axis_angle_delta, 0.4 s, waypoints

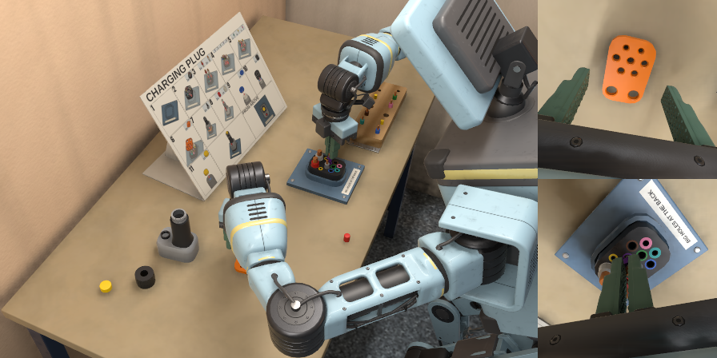R 470 -26 79, 0 -1 -100, -92 40 0, 5. L 502 307 45, 0 -1 -100, 96 27 0, 76. Base. Camera 42 989 1091, 36 -60 -71, -86 -52 0

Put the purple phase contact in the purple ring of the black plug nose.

right position: 0.0 0.0 -0.9; rotation: 0.27 0.55 0.79 0.8; gripper: 0.0
left position: 0.0 0.0 0.0; rotation: 0.14 -0.09 -0.99 0.9
base: 0.0 0.1 0.0
